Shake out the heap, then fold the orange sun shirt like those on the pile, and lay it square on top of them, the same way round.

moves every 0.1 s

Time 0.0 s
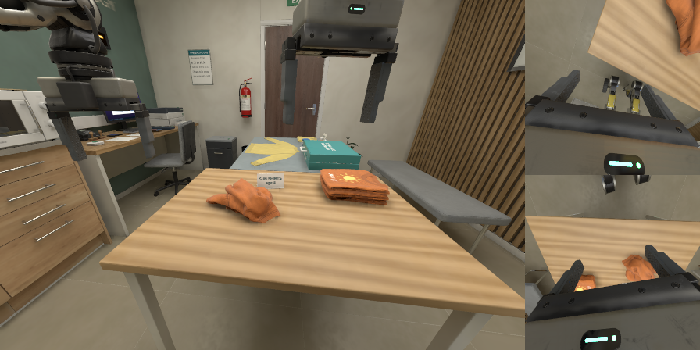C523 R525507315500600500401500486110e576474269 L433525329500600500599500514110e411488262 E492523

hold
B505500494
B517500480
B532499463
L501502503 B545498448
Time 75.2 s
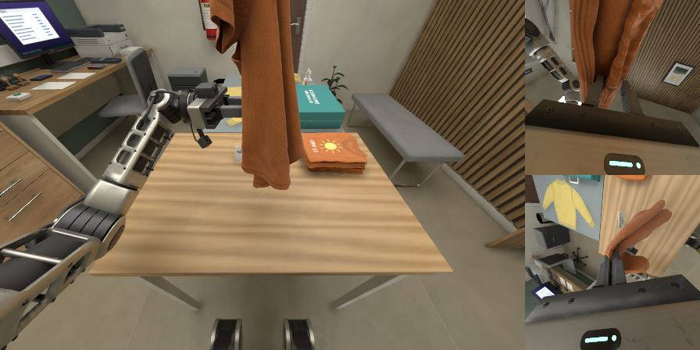C546 R499483330492587549538549421003e562473280 L500540339598491482518500598032e423574288 E500546

hold
hold
hold
hold
hold
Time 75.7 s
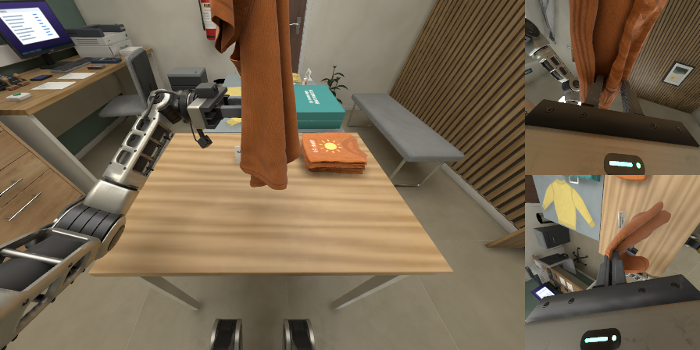C546 R499483330492587549538549421003e562473280 L500540339598491482518500598032e423574288 E500546

hold
hold
hold
hold
hold
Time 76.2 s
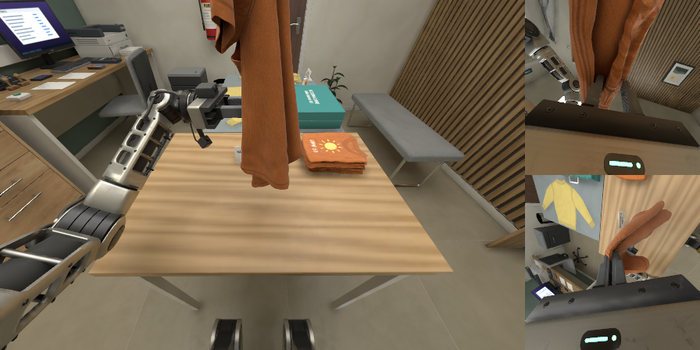C546 R499483330492587549538549421003e562473280 L500540339598491482518500598032e423574288 E500546

hold
hold
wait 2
L500500500500500500468
hold
hold
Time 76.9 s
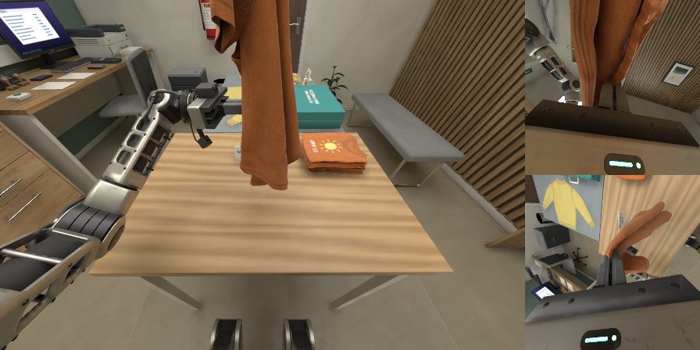C546 R499483330492587549538549421003e562473280 L500540339598491482518500598003e423574288 E500546

hold
hold
hold
hold
hold
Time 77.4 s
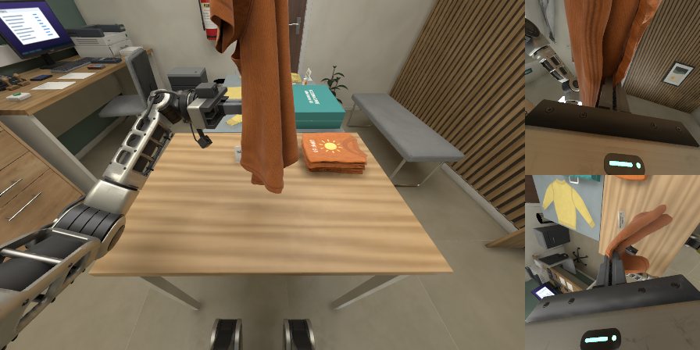C546 R499483330492587549538549421003e562473280 L500540339598491482518500598003e423574288 E500546

hold
hold
hold
hold
hold
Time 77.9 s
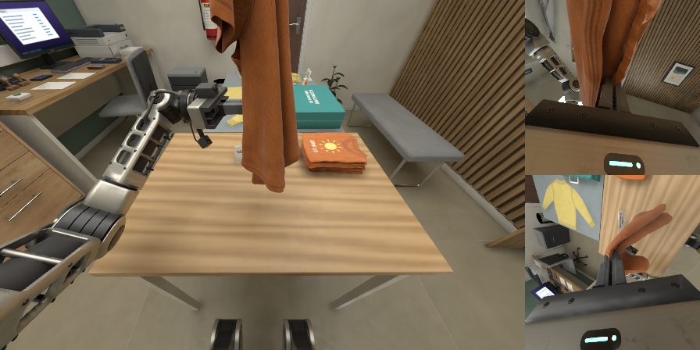C546 R499483330492587549538549421003e562473280 L500540339598491482518500598003e423574288 E500546

hold
hold
hold
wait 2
R501500500500497498500 L498500500500499502500
R502500501501494497500 L495499500501497504500
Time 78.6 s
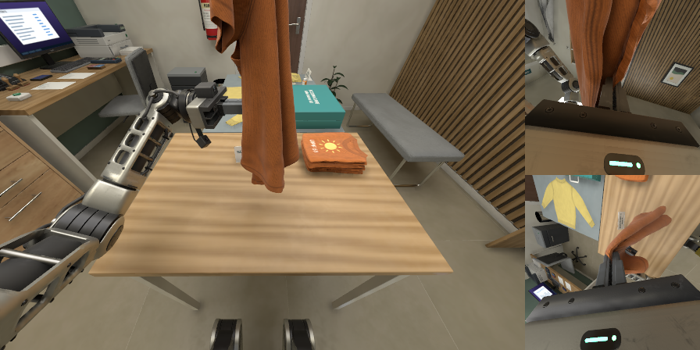C546 R500483330492587549541548422003e562473280 L500540339598493483517500599003e423574288 E500546

R503500501501491495500 L491499501501495507500
R504501500502489493500 L488499501501494509500
R504501501502487491500 L486498501502493510500
R504501501502486490500 L486497502502493511500
R505500501502485490500 L486496502502493512500
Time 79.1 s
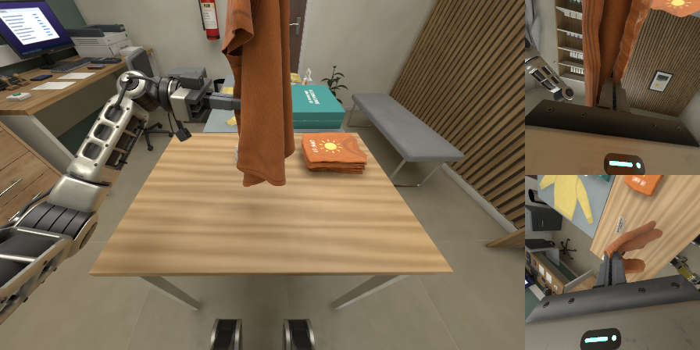C546 R502484331493586550564542436003e563474281 L493539340599511495505499600003e414570286 E500546

R505501501502485490500 L486495501502492512500
R505501502502485490500 L486495501502492511500
R505501502502485490500 L486495501502493511500
R505501502502485491500 L487495502502493511500
R506501501502485491500 L488494502502492512500
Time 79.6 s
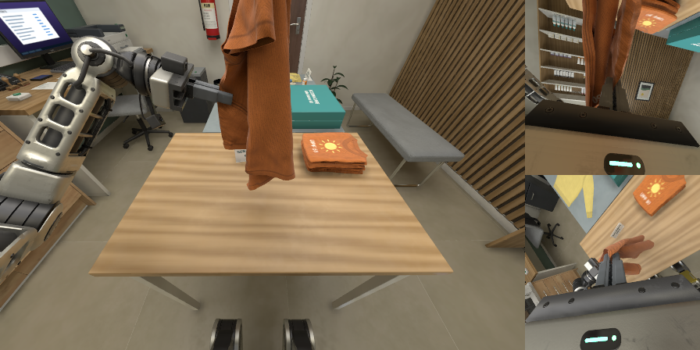C546 R504484332494586551586531459003e565475282 L486536341594532510492495600003e404562286 E500546

R505501501502485490500 L488494501502492512500
R505501502502485490500 L488493501502493511500
R505501502502485490500 L488493501502493511500
R506501502503485490500 L489492501502494511500
R506501502503485490500 L489491500503495511500
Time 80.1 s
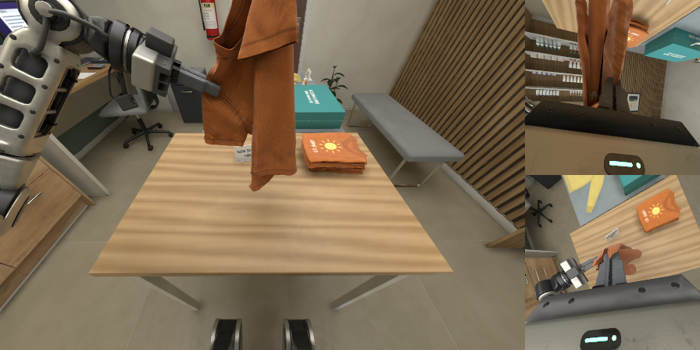C546 R507485332495584553598514486003e568476282 L480532341584550522481488597003e399552286 E500546

R505501502502485490500 L489490500504496510500
R505501502502486490500 L489489500504496510500
R506501503502486490500e505499498 L489488500504496510500
R506501503502485490500 L490487499503496511500
R506501503502485490500 L491487500503497511500
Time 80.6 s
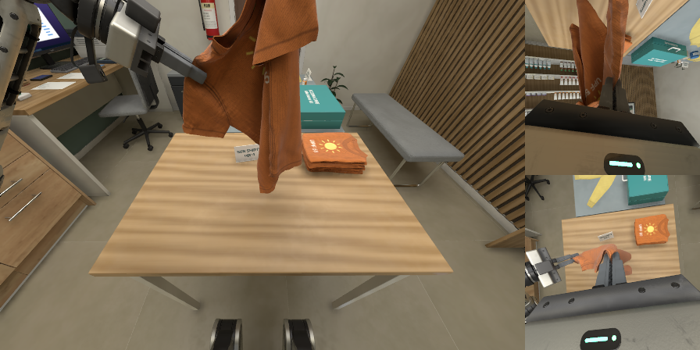C546 R510486334496583555599496513003e571476282 L474526341571563532477477595003e397542288 E500546

R506501503502486489500 L491486500504497510500
R506501503502486489500 L491487500504496510500
R506502502502485489500 L491486499504496510500
R506502503502485490500 L491485499504496510500
R506501503502486490500 L492485499503496511500
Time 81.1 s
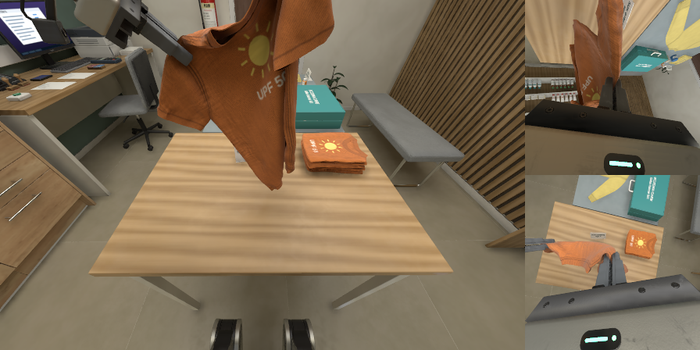C546 R514487336497582557589476538003e574478283 L469518341556572541476466591003e398532290 E500546

R506501503502486490500 L492485499503496511500
R506501502502485490500 L493485499504497510500
R506502502502485489500 L494485500504497510500
R505502502502486489500 L494485500504498511500e504479501
R505502503502487489500 L494485499504499511500e501475497
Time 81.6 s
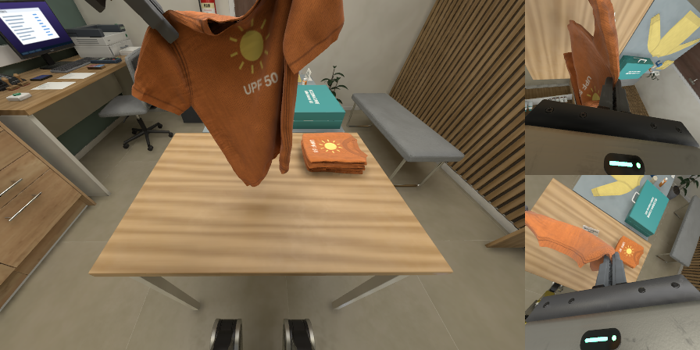C546 R517488337498581559570459559003e577479283 L466510341538578549480456587003e401522291 E500546

R506502502502486489500 L494485499505499510500e500474495
R506502502502486488500 L494485499505499510500e500475494
R505502502502486488500 L494484499504499510500e501474493
R505502502502487488500 L494484499504499511500e503474493
R506502502501487489500 L495484499504499511500e504475493
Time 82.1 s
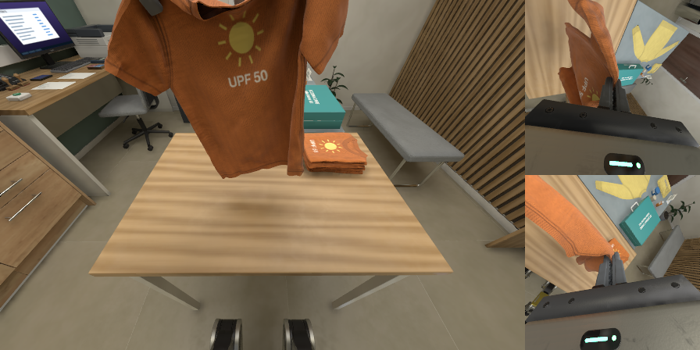C546 R520489338500579562542444571003e579480283 L462502340522580556488445583003e401508288 E500546

R506502502501486489500 L495484499505499511500e504476492
R505503502502486488500 L496484499505499510500e504476491
R505503502502486488500 L496484499504499510500e505477491
R505502502502487489500 L496484499504499510500e506477491
R505502502501489491500 L497485499504499509500e505479490
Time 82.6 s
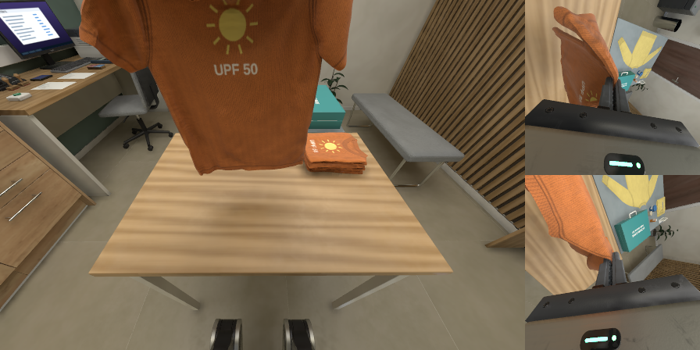C546 R522490339500577564511437577003e582482283 L460494340506578562497438578003e404495283 E500546

R503502501501491493500 L498488499503499507500e505484492
R502501500501494494500 L498492499502499505500e504489494
R501500500500497497500 Le502494497
R500500500500499499500
L500500501
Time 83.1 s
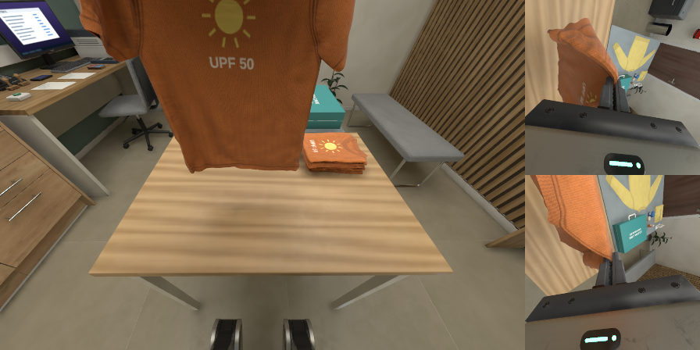C546 R523491339500577564500436577003e583482283 L460491339500577564500436577003e405490281 E500546

hold
hold
hold
hold
hold
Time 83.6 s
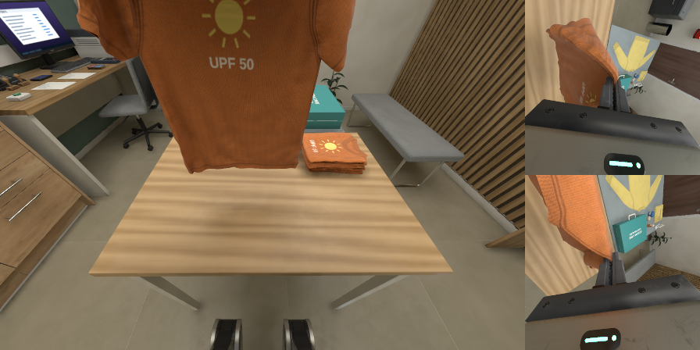C546 R523491339500577564501436577003e584482283 L460491340500577564500436577003e405490281 E500546

hold
hold
hold
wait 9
R503495495 L497495495e497495493
R506489490 L494489489e496489487
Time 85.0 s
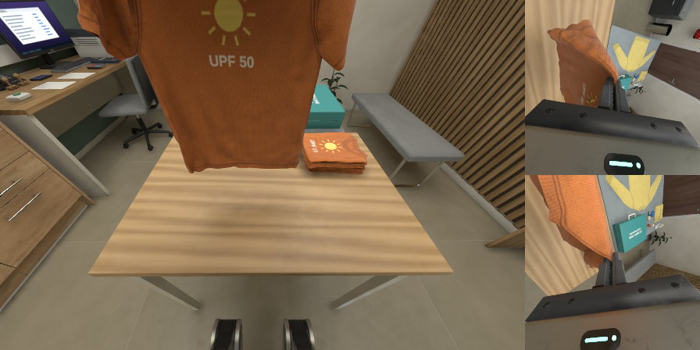C546 R524489338500577564501436577003e584482282 L459489338500577564500436577003e405489280 E500546

R505478482e501488488 L496477482e499484484
R501472479e497481482 L499472480e504480483
R500480486e496485485 L500480486e504485487
R500498500 L499498500
R500531531 L500531530
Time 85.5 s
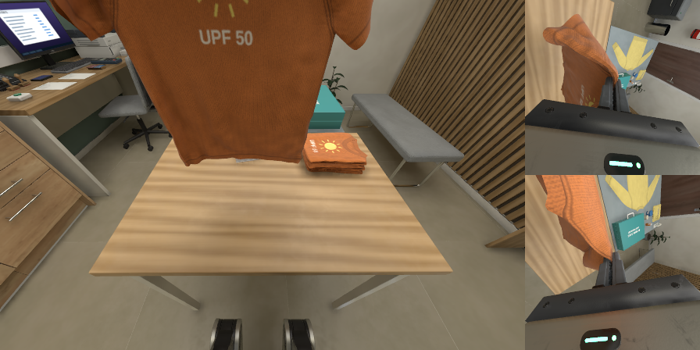C546 R525482334500576565501435576003e583476277 L458482334500576565500435576003e405482274 E500546

R500550548 L500550548
R500509511 L500508511
R500459465 L500458465
R500482481 L501482481
R500536529 L500536529
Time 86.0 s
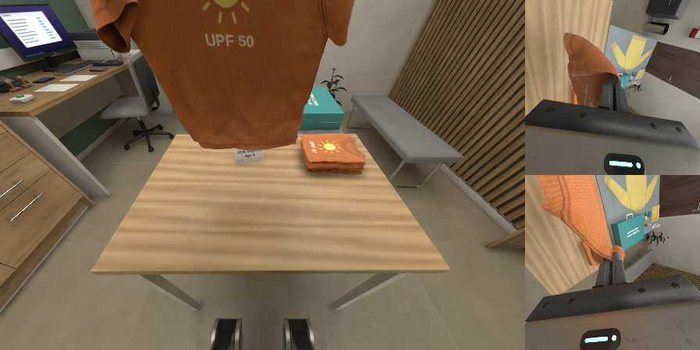C545 R525487339500576565501435576003e583478281 L458486339500576565500435576003e405485278 E500546

R500518521 L499519521e498504502
R500466473 L499466473
R500480478 L501480478
R500537527e506517514 L501537527
R500539534e506513509 L499539534
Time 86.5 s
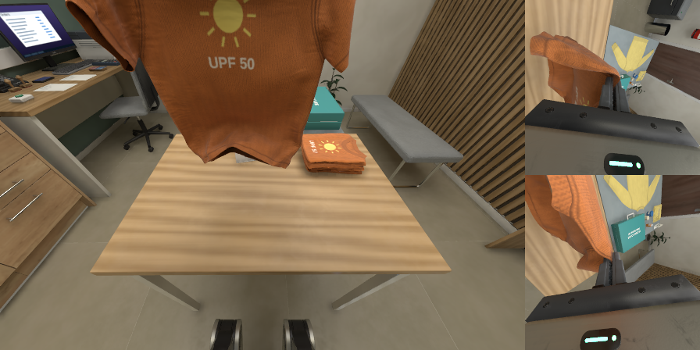C546 R525494344501577564501436577003e584481281 L458494344500577564500436577003e404487277 E500546

R500495490 L499496490
R500471464 L500472464
L500486482
hold
hold
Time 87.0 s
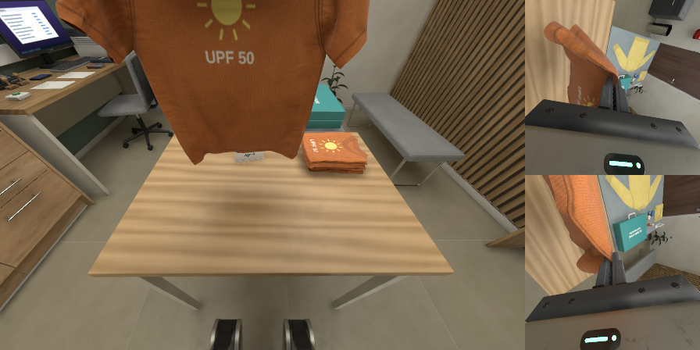C546 R525488337500577564501436577003e585479278 L458489337500577564500436577003e404486275 E500546

R500498497 L500498497
hold
hold
hold
L500500500
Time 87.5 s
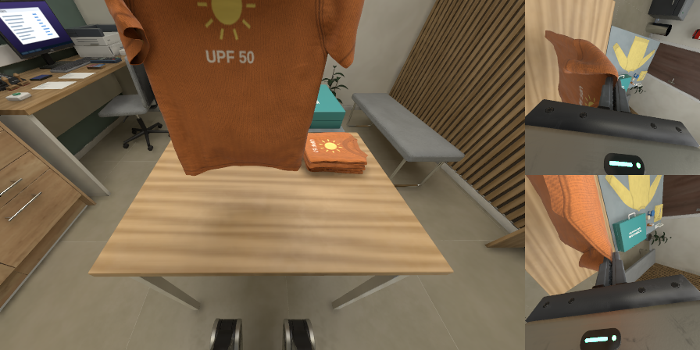C546 R525488337500577564501436577003e585479279 L458488337500577564500436577003e404486276 E500546

R500500500 L500500501
hold
hold
hold
hold
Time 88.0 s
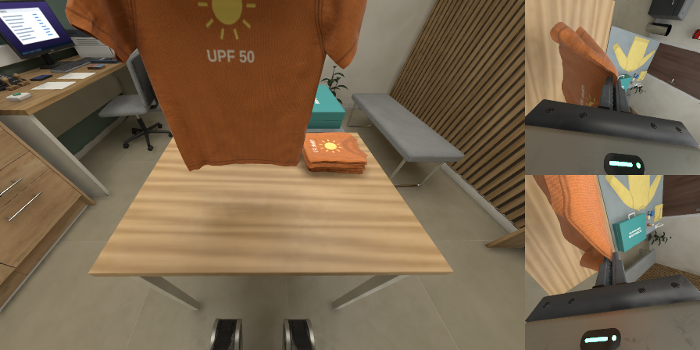C546 R525488337500577564501436577003e585479279 L458488338500577564500436577003e404486276 E500546

hold
hold
hold
hold
hold
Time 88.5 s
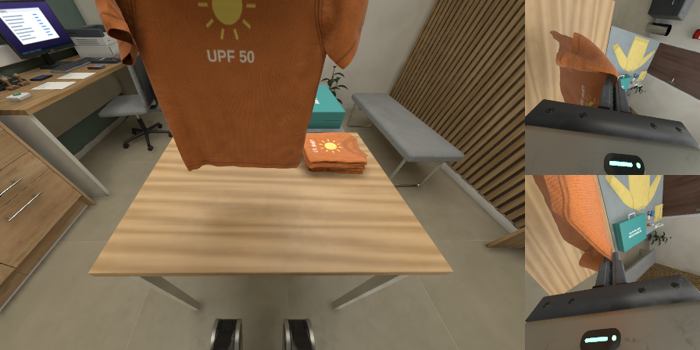C546 R525488337500577564501436577003e585479279 L458488338500577564500436577003e404486276 E500546

hold
hold
hold
hold
hold
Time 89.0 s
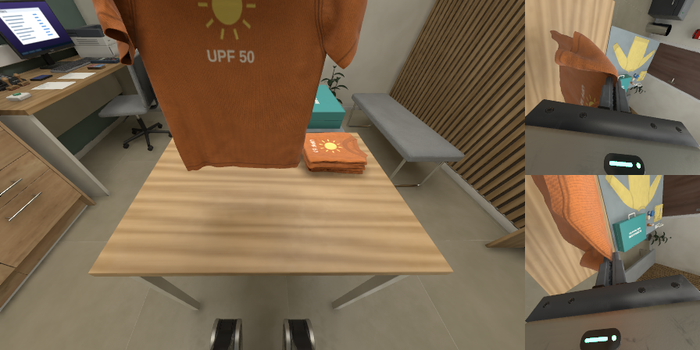C546 R525488337500577564501436577003e585479279 L458488338500577564500436577003e404486276 E500546

hold
hold
hold
hold
hold
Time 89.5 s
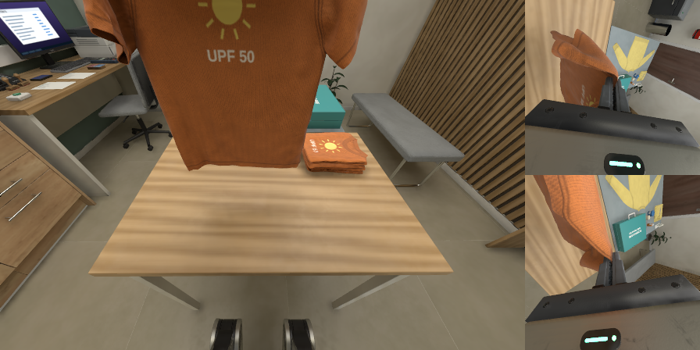C546 R525488337500577564501436577003e585479279 L458488338500577564500436577003e404486276 E500546

hold
hold
hold
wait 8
R502500498499502501500 L502500502500502501500
R504500494498504502500 L504500505501505501500
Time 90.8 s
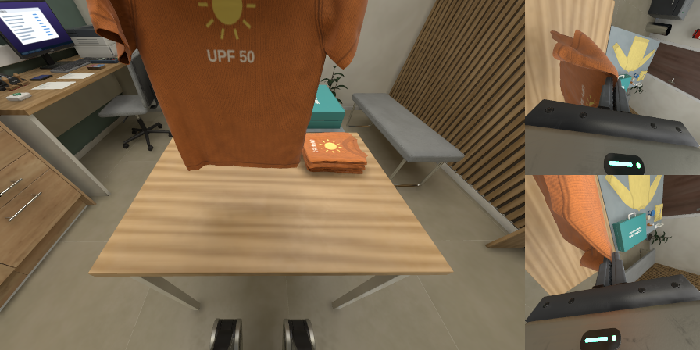C546 R525488337501577564502436577003e585479279 L458488338501577564501436577003e404486276 E500546

R507500490497507502500 L507500509502508501500
R508501488497510503500 L510500512502510501500
R509502486496512504500e503493491 L513501514502511501500
R509502485495512504500e503489486 L514501515502512501500
R509501484495512504500e502488484 L514501514502512501500
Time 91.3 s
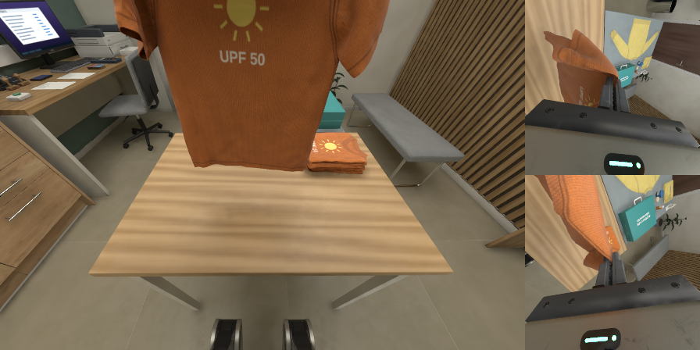C546 R529489330507581558520442579003e586476275 L464489344511575565516434573003e405488279 E500546

R507501485495512505500e501489485 L515502514502512501500
R506502486495513505500 L516502514502512502500
R506502486495513505500 L517502513502512502500
R505502486495513504500 L517502513502513501500
R504502485495513504500 L518503513502513501500
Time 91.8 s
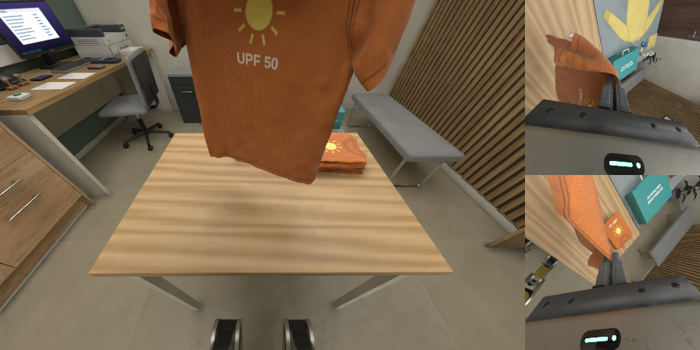C546 R532490322512587549543451576003e586473270 L473490351524573564534432565003e409490284 E500546

R503504486495512504500 L518504513502512501500
R503505486496512505500 L519504513502512501500
R503505487496513505500 L520504512502512501500
R502505487495513505500 L521505511502512501500
R501506488495512504500 L521506511503512501500
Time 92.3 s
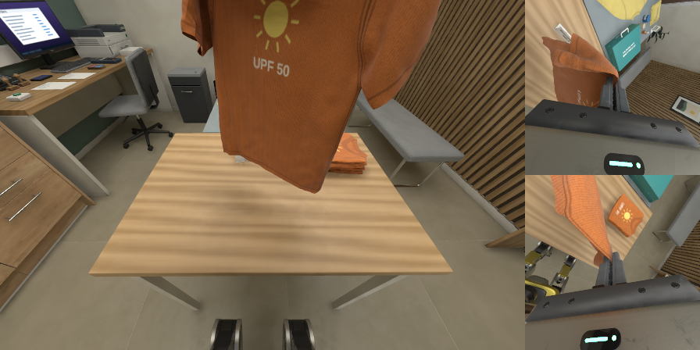C546 R534492315514591538564462567003e587472269 L483492358537572559549431554003e415493290 E500546

R501506489495512504500 L521506511503513502500
R500506489495512505500 L522506510502513502500
R500507489495513505500 L523506510502512501500
R500508489495513504500e501498496 L523508509502512501500
R499508490495513504500 L523508509502512501500
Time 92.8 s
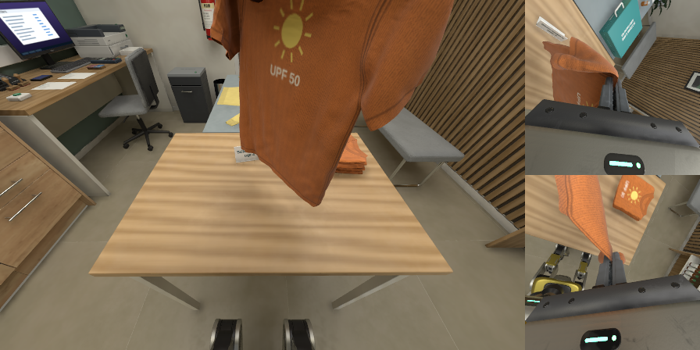C546 R534496309514595527580473553003e587472268 L495496363548571552561431538003e423496295 E500546

R498508491495512505500 L524508508502512501500
R498509492496512505500 L525509507502512501500
R498509493496512505500 L525509506502512501500
R497509493495513505500 L525509505503512501500
R497510494495513505500 L528510504503512501500
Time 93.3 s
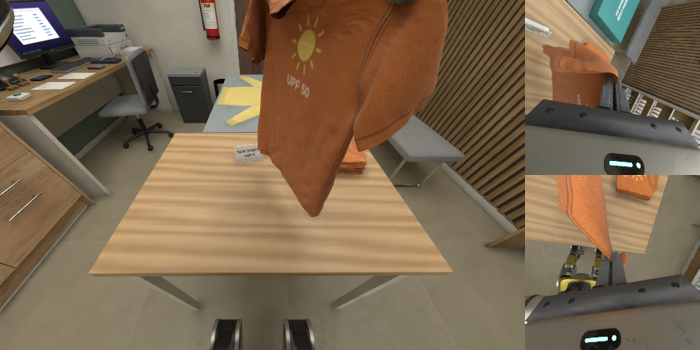C546 R533501305510598516593485535003e588472268 L508500367557570543569431520003e433499299 E500546

R497511495495512504500 L531511504502512502500
R497511496495512504500 L533510504502512502500
R497511496495513505500 L533511504502512501500
R497512497495513505500 L530512503502512501500
R496513497496512505500 L525513502502512501500
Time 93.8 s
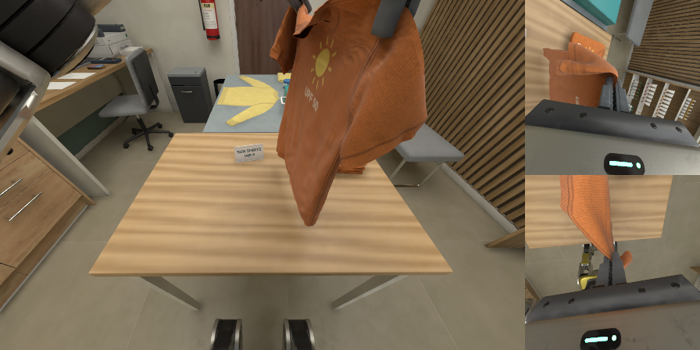C546 R531507303505600505599495513003e590474269 L525506369564570531574432502003e451502301 E500546

R494514497496511504500 L517514500502511501500
R492516498497509504500 L508517500502510501500
R488521499498506503500e499502503 L495521500501506502500
R484525500499502502500e496501505 L486524500500502502500
R479524500500500502500 L479524500499500502500
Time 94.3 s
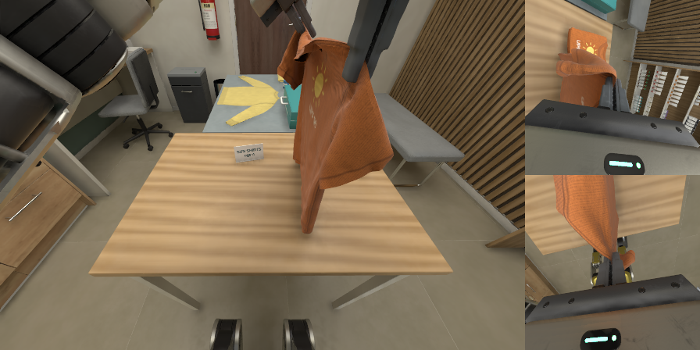C546 R526517302499600500600501499003e590475270 L527516369566572524575435490003e451507303 E500546

R477522500500500503500e491505513 L475523500499500503500
R476519500500500504500e491506514 L475520500499500505500
R475517500500500505500 L475517500499499506500
R473515500501500505500 L473516500499499506500
R472514500501500505500 L471515500498500506500
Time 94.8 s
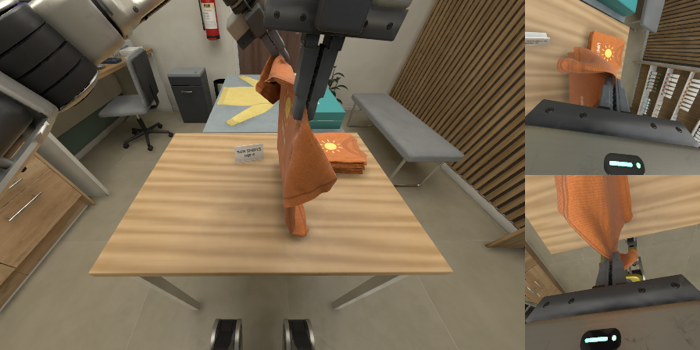C546 R513527302492600501600508499003e585477277 L514527369559577523580441492003e439512305 E500546

R470513500500500505500 L470513500498500506500
R469511500500500505500 L470512500499500506500
R469509500501500505500 L470510500499500505500
R471507499501500504500 L471507500499500505500
R478504499500500503500 L477504500499500504500
